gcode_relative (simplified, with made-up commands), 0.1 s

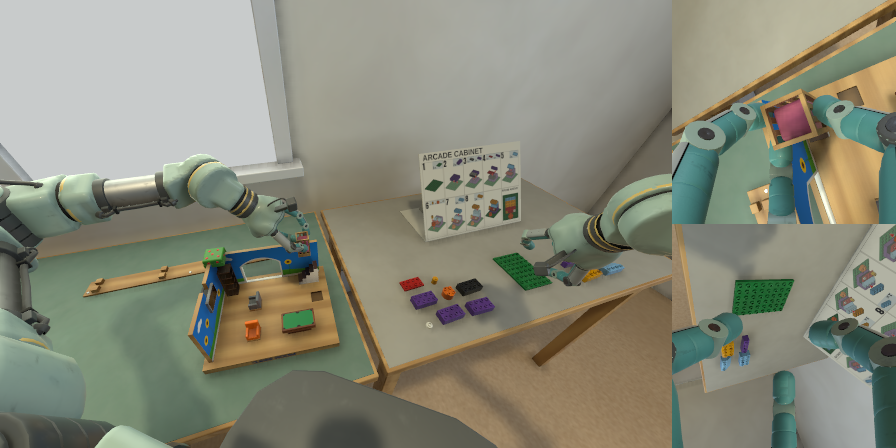R 580 -279 229, 59 -4 -81, 78 28 56, 49, tips 0 -41 146, 25 15 147, -24 14 147. L 496 245 193, 40 -49 -78, -82 -57 -6, 28, tips 0 31 147, 14 -10 150, -13 -11 149. Base. Camera 107 27 590, 74 24 -63, 31 -95 0

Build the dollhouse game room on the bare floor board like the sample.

T1 G91 G1 X0.0 Y0.0 Z0.0 A0.0 B0.0 C0.0 S49.0
T2 G91 G1 X-3.4 Y-4.8 Z-20.7 A0.0 B0.0 C0.0 S13.1
